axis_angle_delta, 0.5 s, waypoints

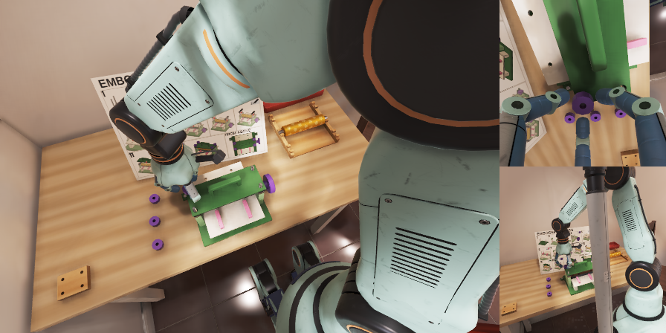R 314 237 136, 0 0 -100, -71 70 0, 37, tips 0 -26 146, 23 13 146, -23 14 147. Base. Head -22 60. Camera 39 185 642, 46 -19 -87, -37 -93 0

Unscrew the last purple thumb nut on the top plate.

position: 0.0 0.0 -0.4; rotation: 0.00 0.01 -1.00 67.9; gripper: 2.9; thumb: 0.0 0.2 0.0; index: -0.3 -0.2 0.0; middle: 0.3 -0.2 0.0
base: 0.0 0.0 0.0
head: 0.0 -0.1
